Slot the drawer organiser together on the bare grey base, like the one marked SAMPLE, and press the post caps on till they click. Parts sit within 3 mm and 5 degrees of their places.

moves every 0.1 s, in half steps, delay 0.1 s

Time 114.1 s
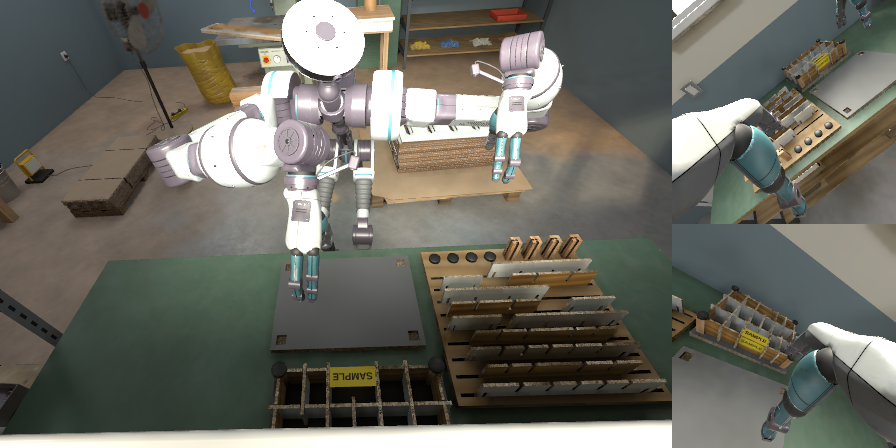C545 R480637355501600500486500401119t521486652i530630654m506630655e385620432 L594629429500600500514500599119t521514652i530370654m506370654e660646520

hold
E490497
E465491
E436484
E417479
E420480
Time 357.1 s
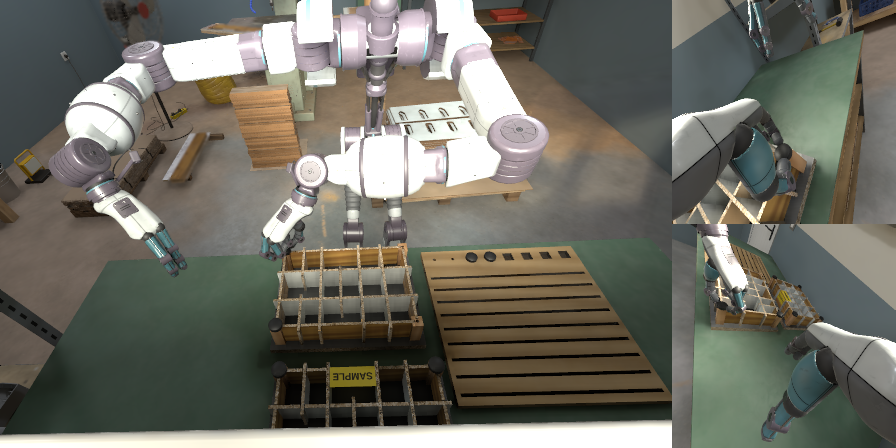C545 R385647376500600500576500435119t521486652i530630654m506630655e356583502 L455672393500600501570500571015t524466633i526417635m509444577e589605404

Lt500507501i499494500m500501505
Lt500507500m500501507
Lt500503500i499497500m500501507
Lm499500508
L500494500i500501500m499500507
L500486502m500500507
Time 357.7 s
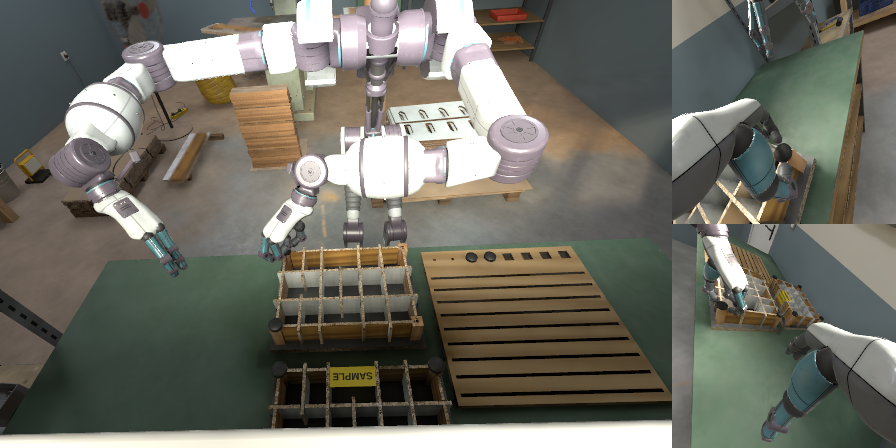C545 R385647376500600500576500435119t521486652i530630654m506630655e356583502 L455673393500600501570500571023t524472633i525411635m509446586e589605404

L500480500m500500504
L498480498
L490486488e491484496
L479492480
L476500477
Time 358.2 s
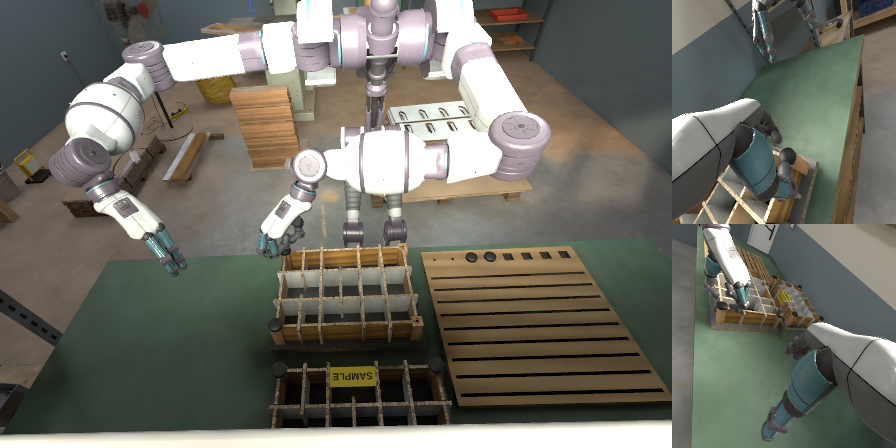C545 R385646376500600500576500435119t521486652i530630654m506630655e356583502 L454668392500600501570500571022t524472633i525412635m508446593e588602403

L479508480
L488512486
L497514495
L500518500
L500524500
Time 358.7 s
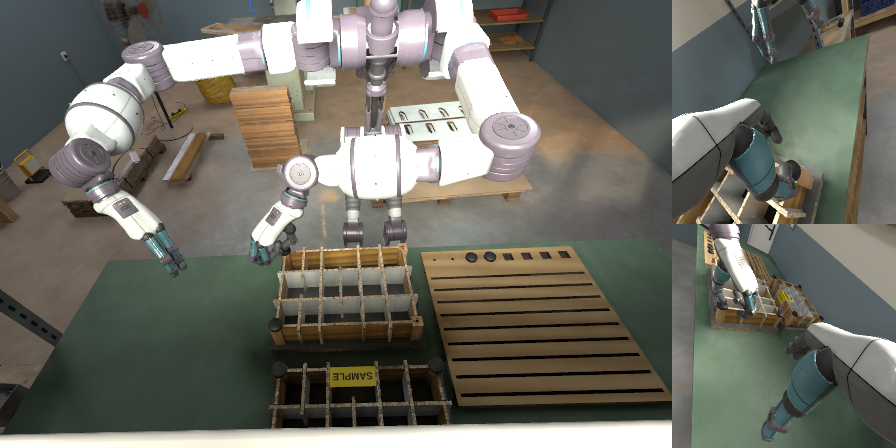C545 R385647376500600500576500435119t521486652i530630654m506630655e356583502 L450670388500600501570499571022t524472633i525412635m508446593e584603403

L500532498
L500540498t501502503
L498542498
L499544496t501504506e501520504
L499544496t502505507
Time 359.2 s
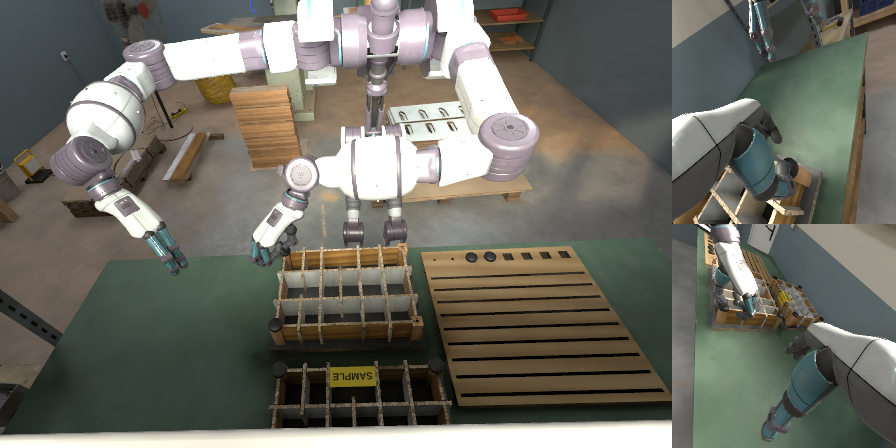C545 R386646377500600500576500435119t521486652i530630654m506630655e356583502 L450671389500600502570498571019t523469629i525412635m508446593e583604403

hold
Lt503506508
Lt503507509
L501540494t504508509i500499500
L501526494t504509509
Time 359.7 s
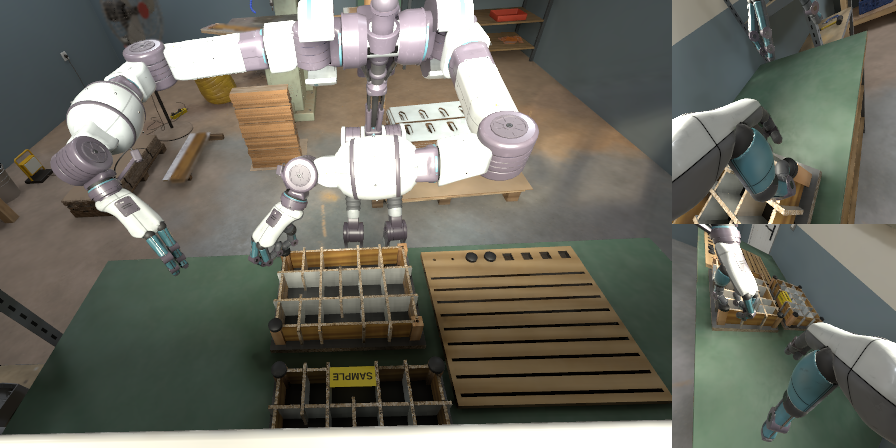C545 R386646377500600500576500435119t521486652i530630654m506630655e356583502 L450671389501600502570498571019t522469629i525412635m508446593e583603403

L501504496
L507466497t504508508e519482497
L522434502495498503500e531460495
L564434505495492503500t500500499e567462502
L606460511498488502500t497495495e600480510
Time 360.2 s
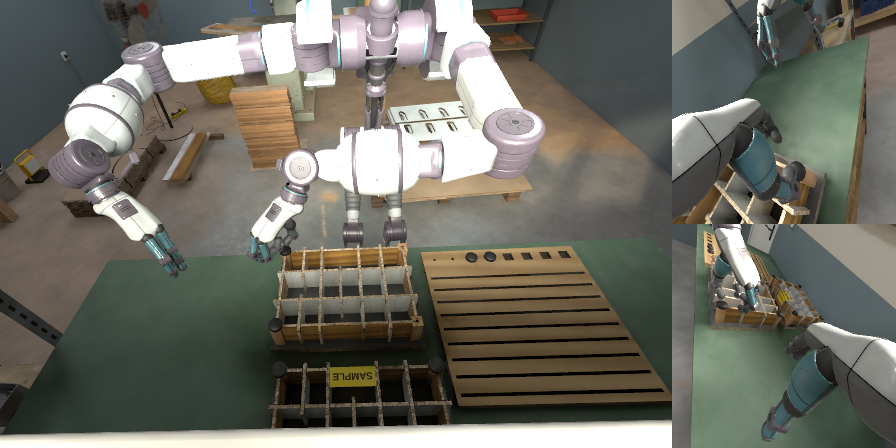C545 R385647376500600500576500435119t521486652i530630654m506630655e356583502 L452663388501600501570499572029t527478639i525411635m508446593e586599402

L628488513500484502500e617496519
L630500509500480502500t498496497e617500527
L629502507500480500500e614498533
L628504511500480498500t500499499e611498538
L628504513500478498500e610498544
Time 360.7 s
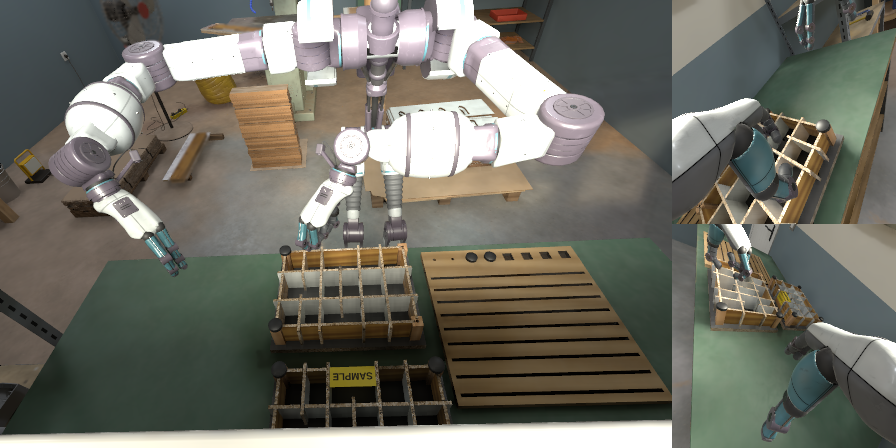C545 R386646376500600500576500435119t521486652i530630654m506630655e356583502 L484658390498600499558502581023t524473634i525411635m508446593e616596407

L628502513500478498500e609496550
L630504511500480498500e608496558
L630504511500480498500e608496566
L630502511500478498500e605492572
L630504511502478498500e602492579
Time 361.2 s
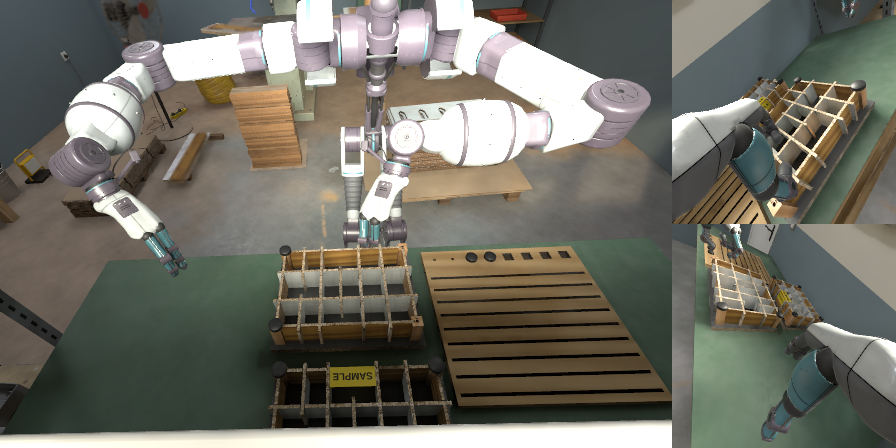C545 R385646376500600500576500435119t521486652i530630654m506630655e356583502 L518658392498600497541503591023t524472633i525411635m508446593e646595422

L628502511500478500500e598490587
L628500511500480500500e593488594
L628502511500480498500e588488599
L628502511500480498500e581486604
L626502510500478498500e574482607
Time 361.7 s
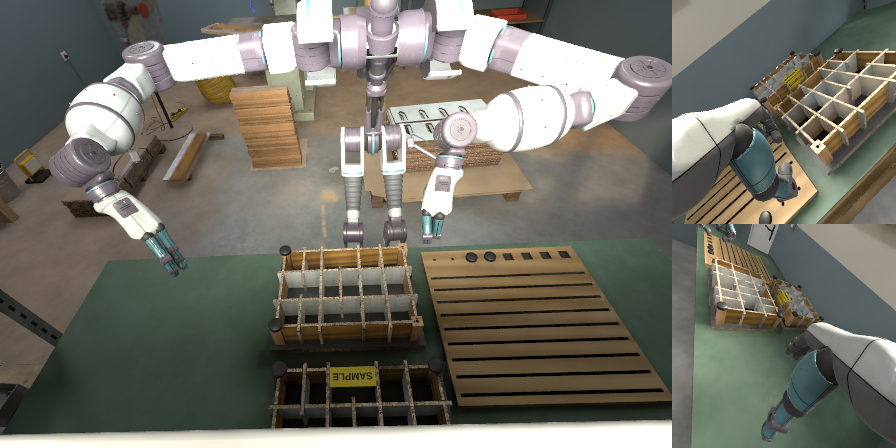C545 R385647376500600500576500435119t521486652i530630654m506630655e356583502 L553658395498600497522504597023t524472633i525411635m508446593e673593446

L622506512500480498500
L608518509498482500500
L590540508500482500500
L552560503500486498500
L518574499500490498500e496522497
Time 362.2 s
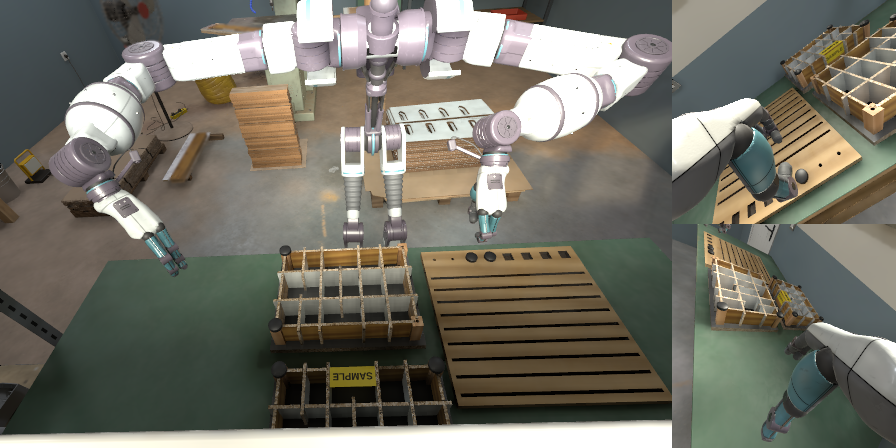C545 R386646377500600500576500435119t521486652i530630654m506630655e356583502 L583662397498600496504504600023t524472633i525411635m508446593e690591473

L498582498e491528484
L496576497500498500500e490530486
L500560502498498500500e492524490
L500544502
L500522500
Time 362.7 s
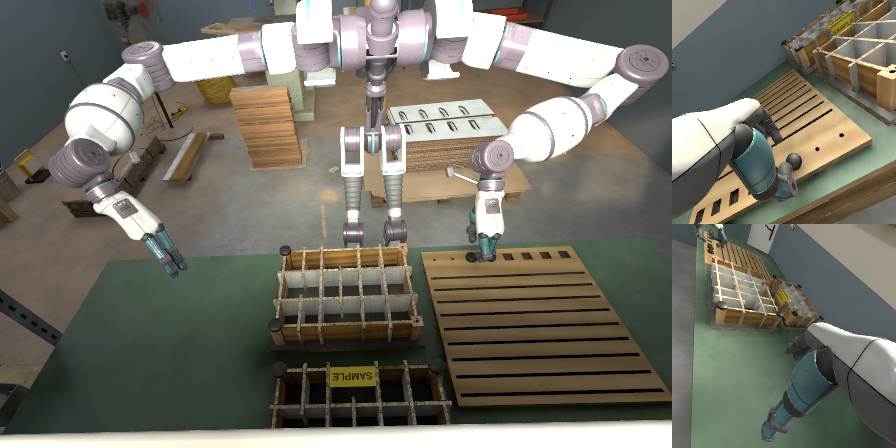C545 R385647376500600500576500435119t521486652i530630654m506630655e356583502 L585682397499600496499504600023t524472633i525411635m508446593e688599471

L500508500
hold
hold
L500514500
L500528500502500500500
